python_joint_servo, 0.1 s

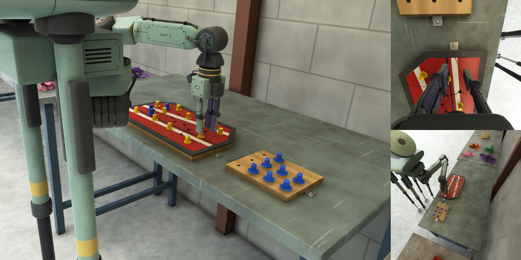R joints -67 108 70 135 -116 -90 19, 533 -30 80, 0 1 -100, -100 1 0, 32. Torso joints 618. Base. Camera -132 -711 446, 63 68 -37, 75 -66 6
arm.servo_j([-1.173, 1.891, 1.230, 2.362, -2.032, -1.579, 0.339])
arm.gripper.move(0.032)
torso.move(0.618)
base.move(0.000, 0.000, 0.000)

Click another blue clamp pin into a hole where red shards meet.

arm.servo_j([-0.985, 1.893, 1.242, 2.341, -2.027, -1.572, 0.174])
